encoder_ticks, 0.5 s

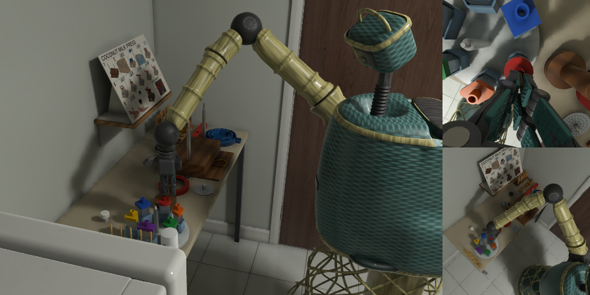R joints 132 14 34 104 132 47 48, 721 -53 145, 0 0 -100, 8 -100 0, 5. Torso joints 581. Camera 427 1236 1005, 7 -89 -46, -100 -9 2
3545,2205,2430,3235,3546,2588,2588,5,581

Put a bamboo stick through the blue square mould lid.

3544,2205,2430,3234,3546,2588,2588,19,581
